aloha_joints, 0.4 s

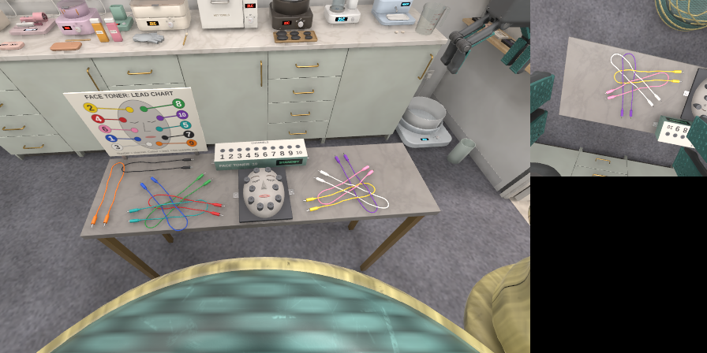R joints 158 -13 -37 112 27 -60 -46, 598 -427 538, 0 0 -100, 0 100 0, 112. Torso joints 788. Base. Camera 125 0 808, 60 0 -80, 0 -100 0
[2.760, -0.231, -0.648, 1.956, 0.470, -1.052, -0.811, 1.00, 0.788, 0.000, 0.000, 0.000]

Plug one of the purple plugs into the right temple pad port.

[2.762, -0.230, -0.648, 1.957, 0.470, -1.052, -0.813, 1.00, 0.788, 0.000, 0.000, 0.066]
